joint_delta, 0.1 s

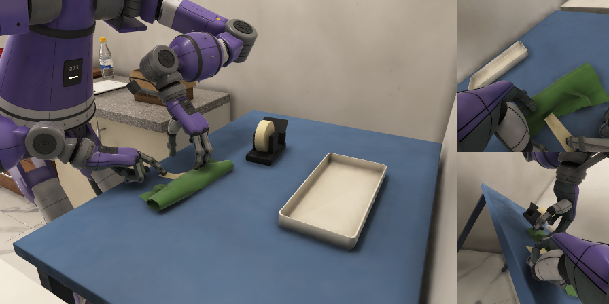R joints 11 49 -39 133 14 -29 9, 293 -49 -13, 23 27 -94, 59 73 35, 0, tips 33 78 94, 29 110 121, 5 40 64, -10 38 59. L joints 92 34 -99 133 31 -94 101, 360 44 44, -14 -1 -99, -99 -2 14, 62, tips 15 -8 124, 24 -85 125, 6 -86 126, -10 -40 66. Torso joints 414. Base. Camera 848 -525 396, -49 76 -42, 84 54 0

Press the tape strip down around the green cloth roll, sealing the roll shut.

R502498500499500492501500t500499501i498496502m500500500r500500500 L500500500498502502498501i500499501m501500500r500500500 B500500500
